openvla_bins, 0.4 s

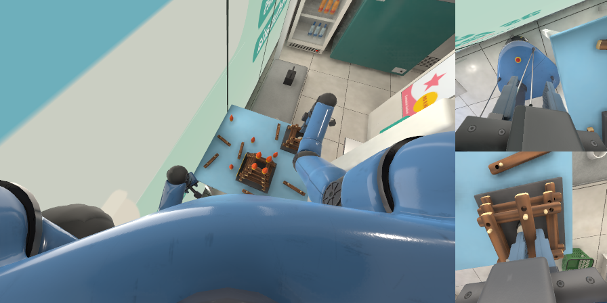R 439 -129 880, -1 42 91, 41 -83 39, 17. L -186 182 770, 0 41 91, 80 -54 25, 42. Base. Camera 860, 0 -42 -91

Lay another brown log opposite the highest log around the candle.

143 131 129 128 128 128 0 128 128 128 128 128 128 114 128 128 128
